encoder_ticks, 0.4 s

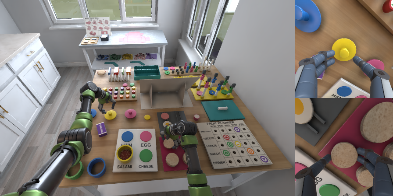R joints -2 2 106 -151 80 -47, 514 -157 891, 0 0 -100, -64 -76 0, 62, tips 0 -39 146, 12 40 147, -12 40 147. L joints 8 47 45 38 -76 109, 758 244 941, 1 -1 -100, 51 -86 1, 44, tips 0 31 145, 12 -30 146, -12 -30 146. Torso joints 683. Base. Camera 116 -3 1691, 70 -3 -71, -5 -100 0
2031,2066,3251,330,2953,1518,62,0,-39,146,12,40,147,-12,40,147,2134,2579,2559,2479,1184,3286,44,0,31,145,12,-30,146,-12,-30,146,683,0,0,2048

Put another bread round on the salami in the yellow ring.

1952,2083,3316,332,3027,1555,46,0,-34,145,12,35,146,-12,35,147,2134,2578,2560,2479,1183,3287,44,0,31,145,12,-31,146,-12,-30,146,683,0,0,2048
